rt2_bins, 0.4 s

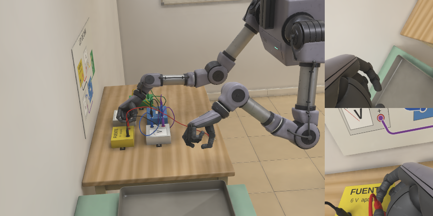R 683 -160 67, 7 71 -70, 93 -30 -20, 0, tips 15 34 108, 22 55 110, 5 45 63, -12 43 56, -28 40 51. L 463 361 208, 21 38 -90, -96 24 -12, 10, tips 15 -29 108, 22 -64 110, 5 -43 74, -11 -40 66, -27 -38 59. Base. Camera 693 1521 918, -9 -90 -42, -99 13 -6

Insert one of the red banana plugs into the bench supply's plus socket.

0 126 128 124 127 115 128 255 128 128 128 128 128 128 128 128 128 128 128 128 128 128 128 128 128 128 128 128 128 227 128 128 128 128 128 128 128 128 128 128 128 128 128 128 128 128 128 128
